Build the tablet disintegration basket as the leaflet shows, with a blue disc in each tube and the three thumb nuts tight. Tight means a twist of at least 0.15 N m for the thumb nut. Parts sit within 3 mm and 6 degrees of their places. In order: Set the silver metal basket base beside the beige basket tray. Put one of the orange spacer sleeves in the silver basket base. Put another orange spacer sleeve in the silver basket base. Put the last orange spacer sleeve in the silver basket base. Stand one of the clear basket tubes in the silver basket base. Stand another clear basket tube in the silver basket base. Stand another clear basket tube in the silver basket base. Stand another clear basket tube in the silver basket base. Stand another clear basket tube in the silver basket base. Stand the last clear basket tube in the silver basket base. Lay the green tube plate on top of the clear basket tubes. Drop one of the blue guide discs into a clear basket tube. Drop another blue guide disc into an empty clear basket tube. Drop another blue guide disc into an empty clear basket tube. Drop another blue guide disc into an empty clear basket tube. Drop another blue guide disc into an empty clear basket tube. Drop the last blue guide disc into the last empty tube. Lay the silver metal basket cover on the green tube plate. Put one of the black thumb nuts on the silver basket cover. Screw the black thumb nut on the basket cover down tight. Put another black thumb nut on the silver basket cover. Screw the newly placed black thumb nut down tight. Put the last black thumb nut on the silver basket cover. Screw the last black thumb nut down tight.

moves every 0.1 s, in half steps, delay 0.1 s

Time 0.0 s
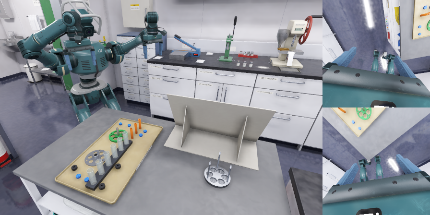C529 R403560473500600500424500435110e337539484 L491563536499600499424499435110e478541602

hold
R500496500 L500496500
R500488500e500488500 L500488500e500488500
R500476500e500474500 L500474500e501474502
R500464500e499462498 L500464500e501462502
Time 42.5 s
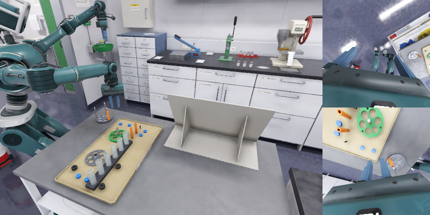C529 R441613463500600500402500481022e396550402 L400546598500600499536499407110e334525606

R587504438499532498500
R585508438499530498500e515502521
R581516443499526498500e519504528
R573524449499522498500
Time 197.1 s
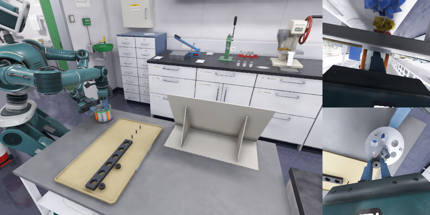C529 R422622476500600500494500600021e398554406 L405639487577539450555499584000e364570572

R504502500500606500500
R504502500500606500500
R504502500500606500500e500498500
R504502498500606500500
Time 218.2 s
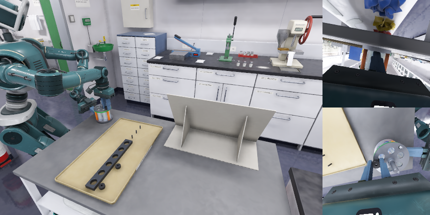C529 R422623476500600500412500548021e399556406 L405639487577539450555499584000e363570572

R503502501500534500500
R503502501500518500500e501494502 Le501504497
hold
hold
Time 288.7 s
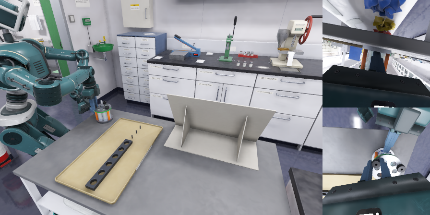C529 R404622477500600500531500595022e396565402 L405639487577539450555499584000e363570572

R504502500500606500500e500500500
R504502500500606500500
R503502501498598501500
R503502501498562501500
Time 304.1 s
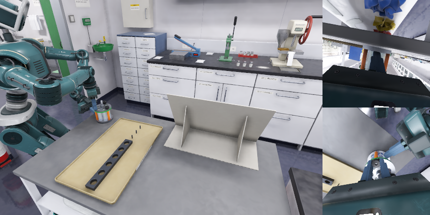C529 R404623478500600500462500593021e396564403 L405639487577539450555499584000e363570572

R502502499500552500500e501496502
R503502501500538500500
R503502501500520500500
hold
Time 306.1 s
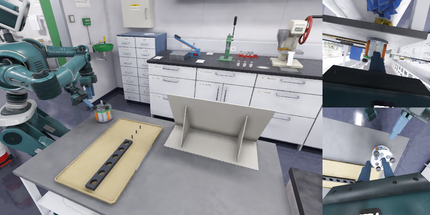C529 R402601476501600500496500600032e396556402 L391627497576542450555500583000e360563585

R446452478 L460468527
R443462477 L470474520
R452472482 L483486511
R467480488
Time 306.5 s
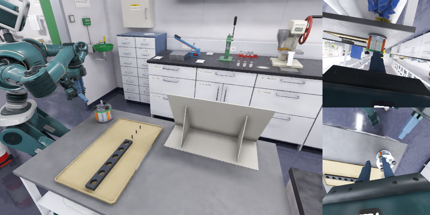C529 R392592472501600500496500600032e394553399 L384622501576542450555500583000e357560590

R484492495
R495498498501500502500
hold
hold
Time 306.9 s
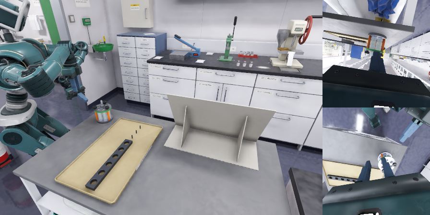C529 R388590471501600500496500600032e393552398 L384622501576542450555500583000e357559590

hold
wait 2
R499500503
hold
R500500500
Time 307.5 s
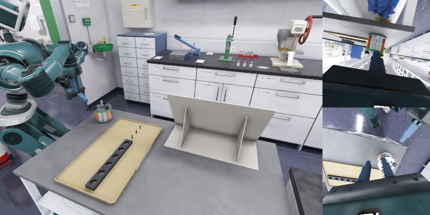C529 R388590471500600500496500600032e393552398 L384622501576542450555500583000e357559590

hold
hold
L500500500500500500530
hold
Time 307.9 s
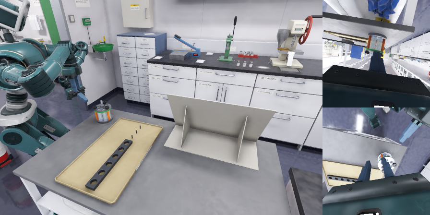C529 R388590471500600500496500600032e393552398 L384622501576542450555500583000e357559590

hold
hold
hold
hold
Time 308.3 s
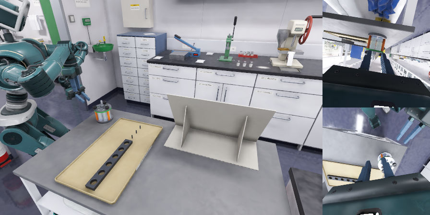C529 R388590471500600500496500600032e393552398 L384622501576542450555500583030e357559590

hold
hold
hold
hold
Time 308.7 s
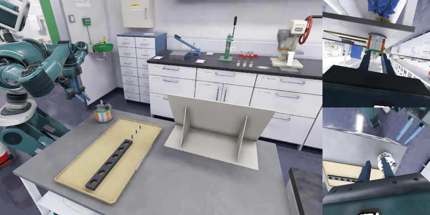C529 R388590471500600500496500600032e393552398 L384622501576542450555500583030e357559590

hold
hold
hold
hold
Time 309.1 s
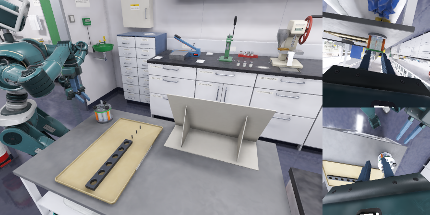C529 R388590471500600500496500600032e393552398 L384622501576542450555500583030e357559590

done
